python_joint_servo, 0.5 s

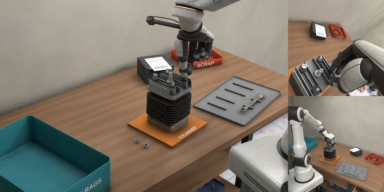R joints -35 -5 126 -62 71 83, 479 143 214, -1 0 -100, 71 -70 -1, 13, tips 21 49 176, 34 84 178, 9 84 177, -14 57 94, -30 56 84. Torso joints 508. Base. Camera -661 964 904, 75 -44 -49, -49 -87 2
arm.servo_j([-0.615, -0.083, 2.194, -1.083, 1.232, 1.443])
arm.gripper.move(0.013)
arm.move_thumb(0.021, 0.049, 0.176)
arm.move_index(0.034, 0.084, 0.178)
arm.move_middle(0.009, 0.084, 0.177)
arm.move_ring(-0.014, 0.057, 0.094)
arm.move_little(-0.030, 0.056, 0.084)
torso.move(0.508)
base.move(0.000, 0.000, 0.000)

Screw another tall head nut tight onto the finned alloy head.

arm.servo_j([-0.453, -0.276, 2.398, -0.853, 0.646, 0.935])
arm.gripper.move(0.007)
arm.move_thumb(0.021, 0.052, 0.176)
arm.move_index(0.034, 0.080, 0.178)
arm.move_middle(0.008, 0.080, 0.177)
